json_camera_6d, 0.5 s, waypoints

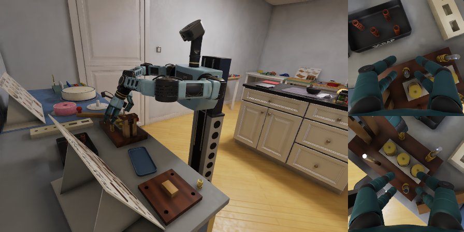R -326 -45 1056, -15 98 -9, -98 -13 17, 42, tips 19 -29 131, 19 29 131, -19 29 131, -19 -29 131. L -356 14 906, -50 84 19, -31 -38 87, 38, tips 19 27 131, 19 -27 131, -19 -27 131, -19 27 131. Base. Camera 494, 7 -92 -38
{"right": {"position": [-0.326, -0.045, 1.056], "rotation": [-0.151, -0.116, -0.982, -0.977, -0.135, 0.166], "gripper": 0.042, "thumb": [0.019, -0.029, 0.131], "index": [0.019, 0.029, 0.131], "middle": [-0.019, 0.029, 0.131], "ring": [-0.019, -0.029, 0.131]}, "left": {"position": [-0.356, 0.014, 0.906], "rotation": [-0.805, -0.380, -0.456, -0.314, -0.380, 0.870], "gripper": 0.038, "thumb": [0.019, 0.027, 0.131], "index": [0.019, -0.027, 0.131], "middle": [-0.019, -0.027, 0.131], "ring": [-0.019, 0.027, 0.131]}, "base": [0.000, 0.000, 0.000]}

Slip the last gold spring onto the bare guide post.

{"right": {"position": [-0.386, -0.093, 1.113], "rotation": [-0.297, -0.013, -0.955, -0.939, -0.175, 0.295], "gripper": 0.042, "thumb": [0.019, -0.029, 0.131], "index": [0.019, 0.029, 0.132], "middle": [-0.019, 0.029, 0.131], "ring": [-0.019, -0.029, 0.131]}, "left": {"position": [-0.279, -0.033, 0.825], "rotation": [-0.805, -0.380, -0.455, -0.314, -0.379, 0.871], "gripper": 0.038, "thumb": [0.019, 0.027, 0.131], "index": [0.019, -0.027, 0.131], "middle": [-0.019, -0.027, 0.131], "ring": [-0.019, 0.027, 0.131]}, "base": [0.000, 0.000, 0.000]}
